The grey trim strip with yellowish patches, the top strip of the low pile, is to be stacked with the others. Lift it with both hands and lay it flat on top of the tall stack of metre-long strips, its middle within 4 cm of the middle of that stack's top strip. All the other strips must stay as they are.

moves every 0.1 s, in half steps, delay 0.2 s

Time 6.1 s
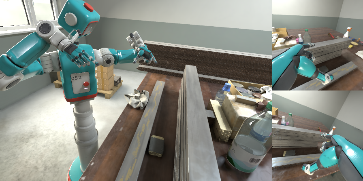C529 R468546365556582514557475422053t510493579i516583575m504529549r494527544l486526540e395554360 L510551396477558422405505531054t510507579i515417575m504471549r493474544l485474540e511562473

R565546479458474542500 L504540485531504492500
R563546480460476541500 L511540495529502493500
R562546481462476540500 L516538502529498493500
R556542482462478537500 L520534508526496495500
R549538484467480534500 L523528513523494495500
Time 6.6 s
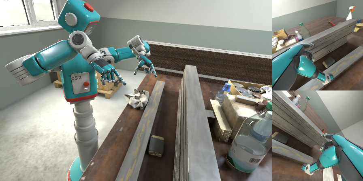C529 R485559358519598490582478448053t510493579i516583575m504529549r494527544l486526540e412550364 L512562392478578442407501537054t510507579i515417575m504471549r493474544l485474540e512554470

R542534487471482529500 L523522516518492495500
R536528488475484524500e550494539 L521518517514492496500
R525520491481488518500e540490536 L515512516511494495500
R517514493486492514500e532494534 L512508514509496496500
R514512496491492511500 L509506511506496498500
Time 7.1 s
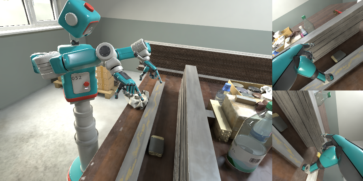C529 R497568353496593465594492467053t510493579i516583575m504529549r494527544l486526540e428548373 L519570396485588456405499531054t510507579i515417575m504471549r493474544l485474540e512553469

R511510498491494508500 L507504510504496499500
R504506499 L503502508
hold
hold
R492500503
